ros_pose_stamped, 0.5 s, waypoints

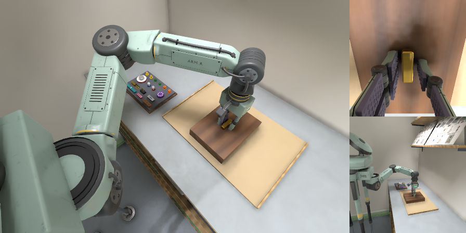R 670 -10 68, 0 0 -100, 8 -100 0, 28. Base. Camera 330 -181 587, 32 48 -81, 81 -59 -3
pose: {position: {x: 0.6697, y: -0.0102, z: 0.0682}, orientation: {x: 0.999, y: 0.042, z: -0.001, w: 0.001}}
gripper: {position: 0.0281}
base: {forward: 0.0000, left: 0.0000, turn_left: 0.000}

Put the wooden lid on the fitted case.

pose: {position: {x: 0.6697, y: -0.0102, z: 0.0682}, orientation: {x: 0.999, y: 0.042, z: 0.000, w: 0.001}}
gripper: {position: 0.0001}
